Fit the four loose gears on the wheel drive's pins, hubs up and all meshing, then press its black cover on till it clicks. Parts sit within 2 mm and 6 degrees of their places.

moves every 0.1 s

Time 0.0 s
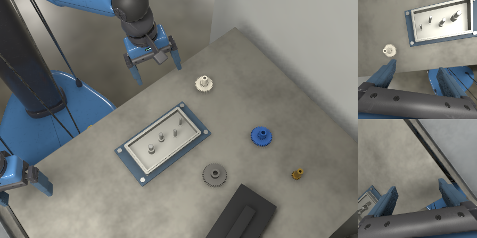C566 R416716302521597485403518483094e344676362 L487716380521597486407515466094e409679429

hold
B501504500
B505514500
B510528501
B514541501
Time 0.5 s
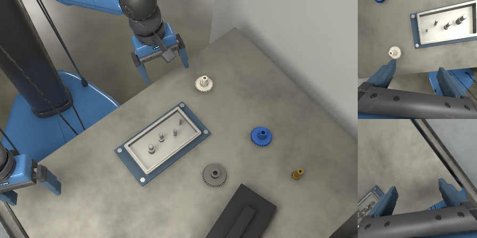C566 R421715303522596485403519483094e350676362 L491715380521597486407516466094e415679430

B517550501
B519554502
B519554502
B517550501
B514543501
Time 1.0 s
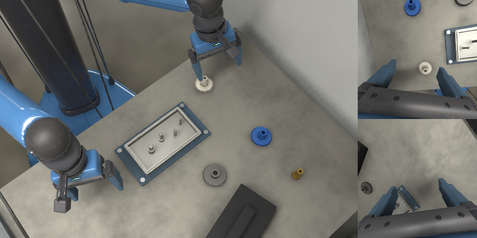C566 R457716305521597485403518482094e381676364 L527716384520597486407514466094e445679432

B511532501
B507519500
hold
hold
hold
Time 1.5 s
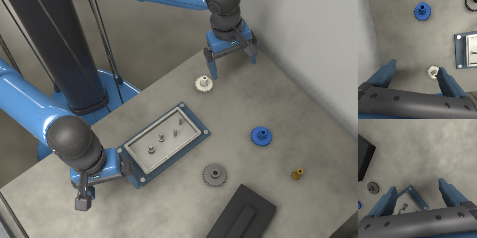C566 R463716306521597485403518482094e391676365 L533716384520597486407515466094e455679433

hold
hold
hold
hold
hold
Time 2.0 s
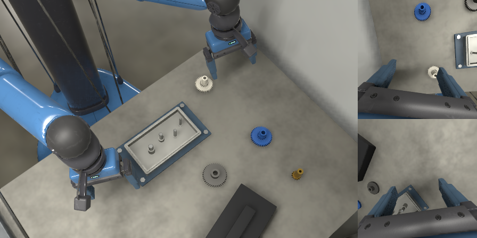C566 R464716306521597485403518482094e390676365 L534716384520597486407514466094e455679433

hold
hold
R498499492496502496500 L502500496502509498460
R498499483492504492500 L506501492504519496460
R497499476489505489500 L508501488506528494460
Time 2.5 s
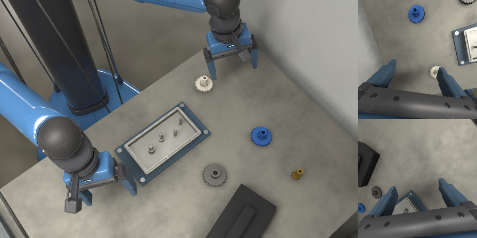C566 R462716302526594478404523484094e388677366 L534716382522597486404518479094e456679432

R496498473488505488500 L510501486507535493500
R496498478490504489500 L510502484508538492500
R497499484493503492500 L509501484509539491460
R499499492496501496500 L510501484509539491473
L511501484509538491500
